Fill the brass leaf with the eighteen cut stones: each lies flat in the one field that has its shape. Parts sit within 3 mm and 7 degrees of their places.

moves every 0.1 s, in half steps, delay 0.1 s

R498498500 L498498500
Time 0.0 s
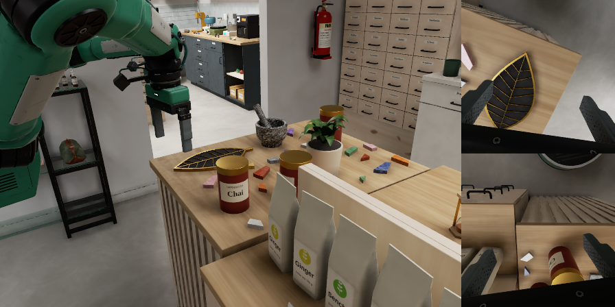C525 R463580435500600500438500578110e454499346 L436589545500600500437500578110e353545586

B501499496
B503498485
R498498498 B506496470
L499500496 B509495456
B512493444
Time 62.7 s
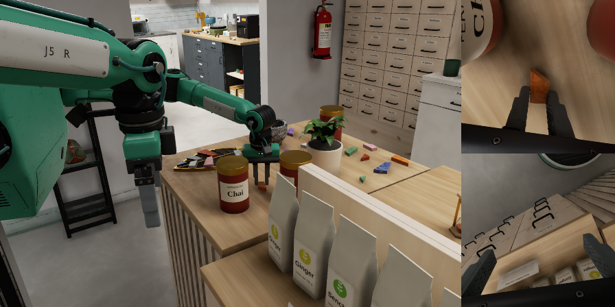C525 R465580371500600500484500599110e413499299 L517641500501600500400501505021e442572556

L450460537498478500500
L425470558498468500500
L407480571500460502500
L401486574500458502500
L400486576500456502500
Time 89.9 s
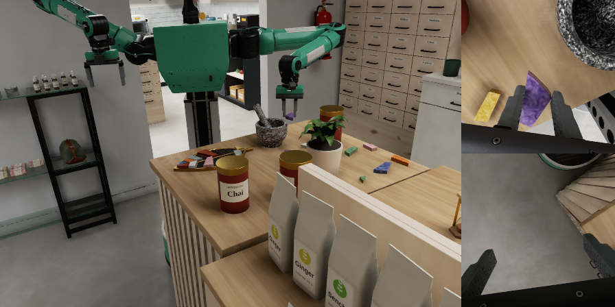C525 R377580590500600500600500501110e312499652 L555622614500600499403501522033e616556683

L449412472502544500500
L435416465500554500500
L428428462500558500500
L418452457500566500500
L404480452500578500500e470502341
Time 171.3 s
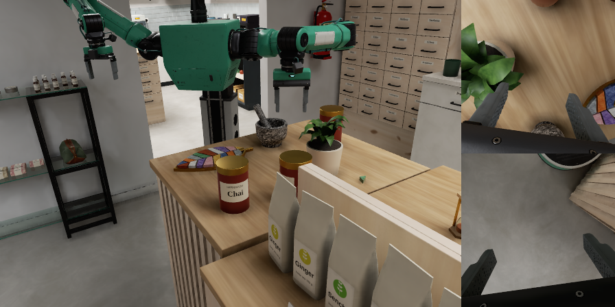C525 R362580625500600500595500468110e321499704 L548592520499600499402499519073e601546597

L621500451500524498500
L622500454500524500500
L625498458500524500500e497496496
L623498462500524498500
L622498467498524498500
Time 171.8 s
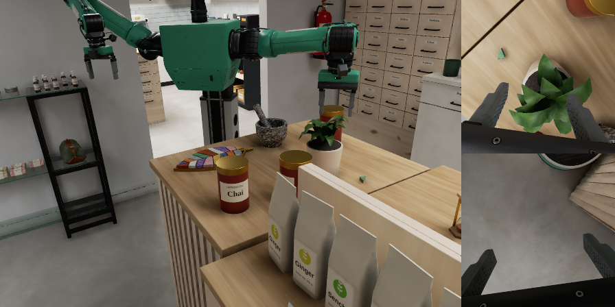C525 R362580625500600500595500468110e321499705 L581592507499600500408499540073e601547598

L619504469500524498500
L598520477500520498500
L566542484500514498500
L535578494
L512608500
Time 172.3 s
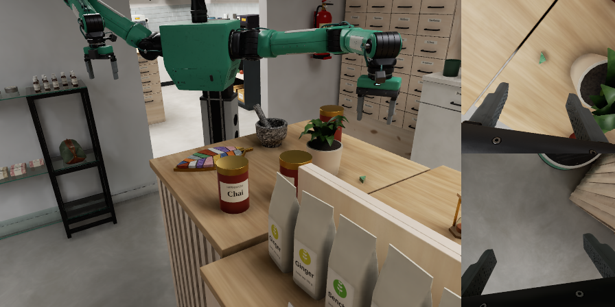C525 R362580625500600500595500468110e321499705 L602601502499600501415499553073e599549595

L501624504e499530496
L499626504e494528491
L498624502e487530486
L498614502e484530480
L496584503
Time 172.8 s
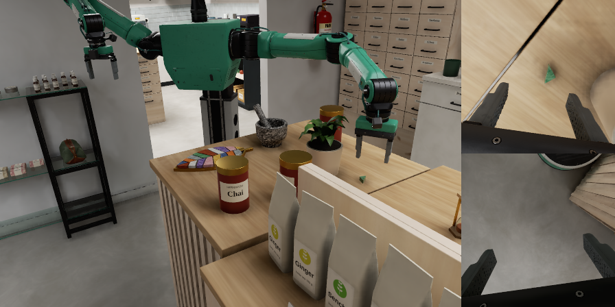C525 R362580625500600500595500468110e321499704 L603634502500600501415499553073e598557592

L499554504
L499526504
hold
hold
hold
hold
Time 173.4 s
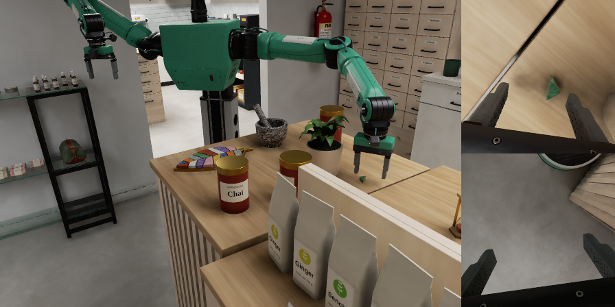C525 R362580625500600500595500468110e321499704 L603642502500600500415499553073e597560591

hold
L498496502
L496494503
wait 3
L498508502
L498518502498502500500
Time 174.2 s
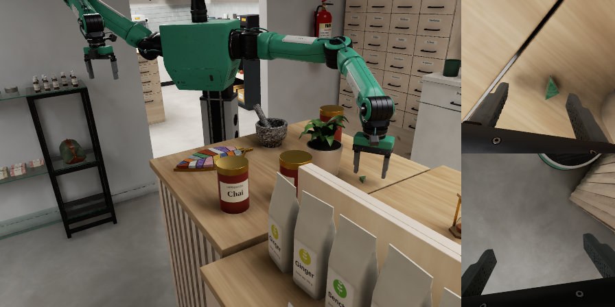C525 R362580625500600500595500468110e321499704 L602642502500600500415499553073e597560591

L498518502
L498510502
L498502502
hold
hold
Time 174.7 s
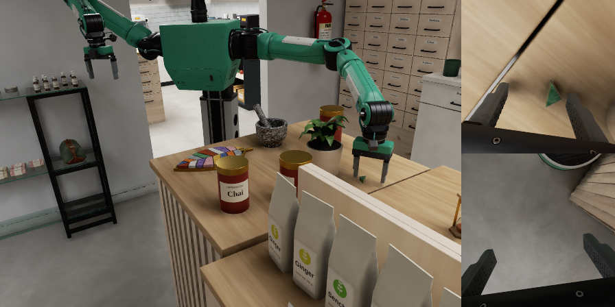C525 R362580625500600500595500468110e321499704 L602645502499600500415500553073e596561591

L498496502500500500460
L498496502500500500460
L498496502500500500460
L498498502500500500460
L498498502500500500472
hold
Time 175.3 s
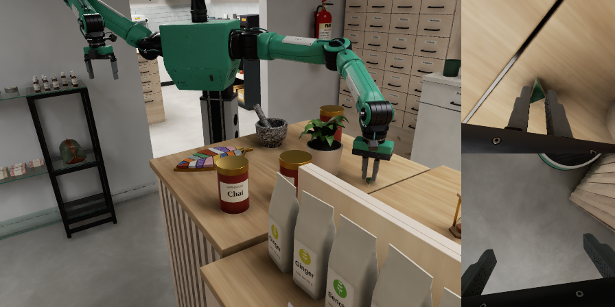C525 R362580625500600500595500468110e321499704 L602645502499600500415499553016e596561590

hold
hold
L501472504
L500444502
L498410502
L496386503
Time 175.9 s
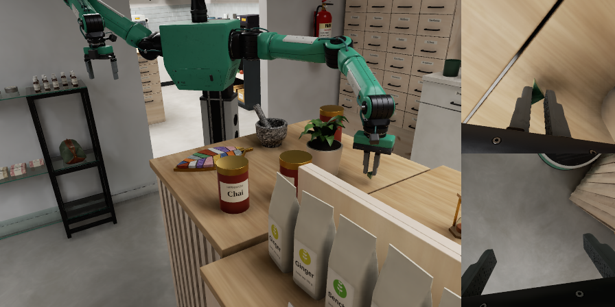C525 R362580625500600500595500468110e321499704 L602635501499600500416500554016e598558593

L497372505
L495368505
L490372510
L480374514500498500500e503464508
L467388522502496500500
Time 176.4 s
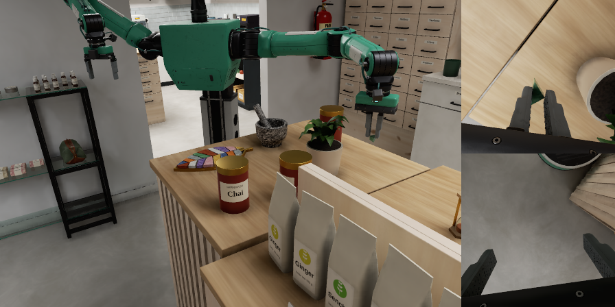C525 R362580625500600500595500468110e321499704 L600603503499600499415500553016e601550597

L454404530502494498500
L435440544500494500500
L417472557500492500500
L404490567500490502500
L393498571500490502500
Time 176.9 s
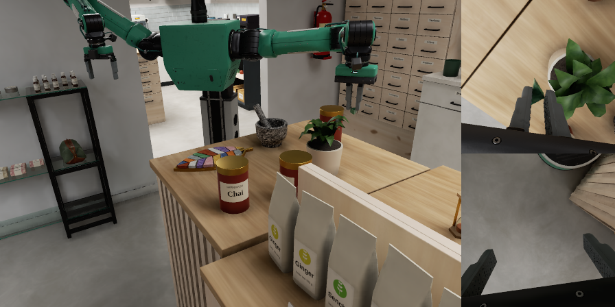C525 R362580625500600500595500468110e321499705 L583589515500600499412501547016e606549604

L389500574502490502500
L387500574502490502500
L389500572500490502500e503498506
L391500572500490502500e500494500
L393502571502490502500e494492491
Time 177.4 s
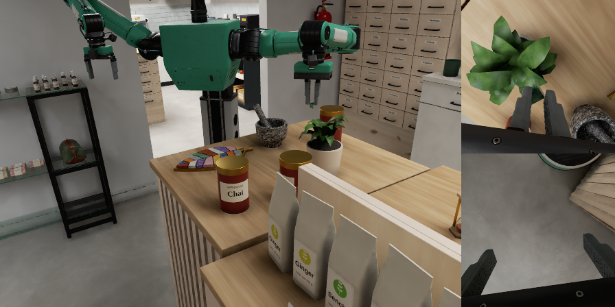C525 R362580625500600500595500468110e321499704 L555589533500600499408500539016e608550608

L396508569502490502500e491494485
L409532560500492502500e491496485
L418560555500492502500
L424582552500494502500
L424590552500494502500
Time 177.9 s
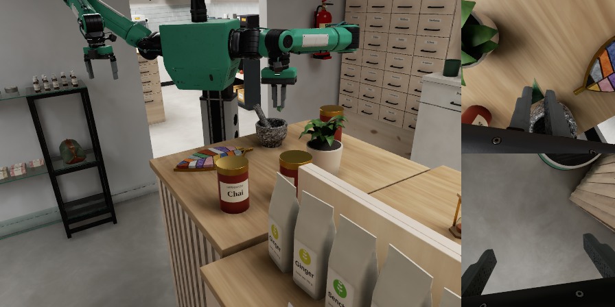C525 R362580625500600500595500468110e321499704 L532600548500600499405500532016e606550605

L424588552500492502500
L422588554500492502500
L422588554500494502500e461502448
L424588554500494502500
L429582549500494500500
